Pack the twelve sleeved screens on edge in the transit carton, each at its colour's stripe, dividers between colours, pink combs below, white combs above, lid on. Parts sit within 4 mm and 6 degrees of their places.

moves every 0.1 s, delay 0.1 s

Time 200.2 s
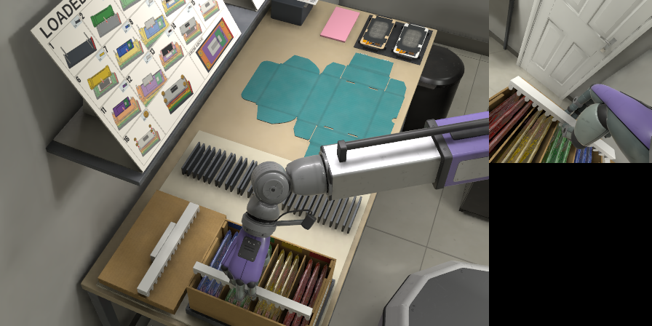C550 R501760386499600500460499408012t515535621i524561622m506562622r492528565l483531557e535707417

R501499501500500499500
hold
hold
R501501501499500501500
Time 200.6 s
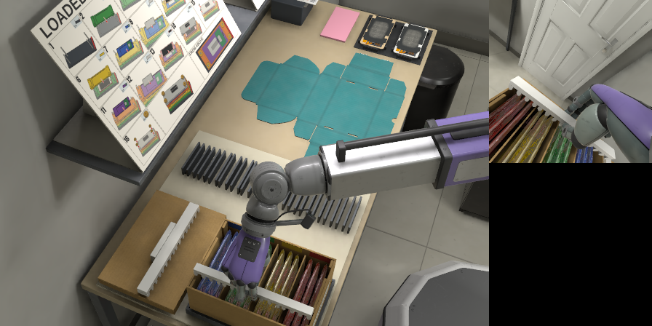C550 R502760386500600500460500408012t515535621i524561622m506562622r492528565l483531557e534707417

R501503502497501501500
R502505502496501501500
R501506502497500501500
R501508501498500501500
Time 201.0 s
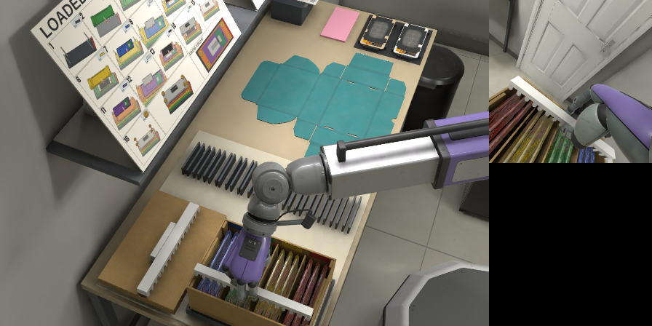C550 R502761386499600496460496409012t515535621i524561622m506562622r492528565l483531557e535709419

R501509501
R501509500
R501509500
R501509500
